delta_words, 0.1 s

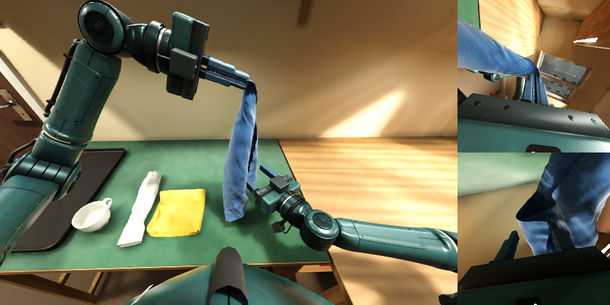R 76 351 322, -52 11 85, -85 -1 -52, 64. L 22 82 299, 95 32 0, 32 -95 3, 2. Base. Head 0 40. Camera 1311, 0 64 77, 100 0 0

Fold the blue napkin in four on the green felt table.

R left 2 down 1 away 4 L right 0 tipaway 0 close 2 B500500500
